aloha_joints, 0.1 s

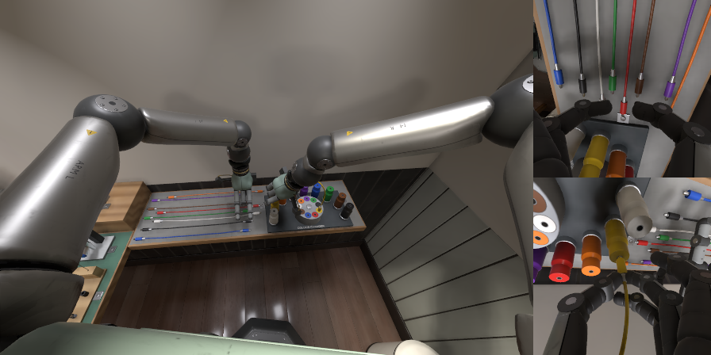R joints 110 20 -123 110 -40 -12 59, 558 4 984, 36 31 -88, -49 87 10, 2, tips 0 -9 144, 23 41 147, 0 11 147, -23 -5 136. L joints 100 17 -123 78 -64 20 -19, 579 134 911, -10 -2 -99, 98 17 -10, 21, tips 0 20 129, 23 -102 129, 0 -19 131, -23 -103 129. Torso joints 786. Base. Camera 136 7 1514, 69 6 -72, 8 -100 0
[1.739, 0.300, -2.153, 1.364, -1.111, 0.354, -0.331, 0.17, 0.000, 0.020, 0.129, 0.023, -0.102, 0.129, 0.000, -0.019, 0.131, -0.023, -0.103, 0.129, 1.919, 0.354, -2.152, 1.928, -0.697, -0.210, 1.025, 0.01, 0.000, -0.009, 0.144, 0.023, 0.041, 0.147, 0.000, 0.011, 0.147, -0.023, -0.005, 0.136, 0.786, 0.000, 0.000, 0.000]

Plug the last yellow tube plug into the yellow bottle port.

[1.739, 0.300, -2.153, 1.364, -1.111, 0.354, -0.331, 0.16, 0.000, 0.021, 0.129, 0.023, -0.102, 0.129, 0.000, -0.019, 0.131, -0.023, -0.103, 0.129, 1.918, 0.355, -2.153, 1.930, -0.698, -0.211, 1.026, 0.00, 0.000, 0.000, 0.141, 0.023, 0.041, 0.147, 0.000, -0.002, 0.142, -0.023, -0.005, 0.136, 0.786, 0.000, 0.000, 0.000]
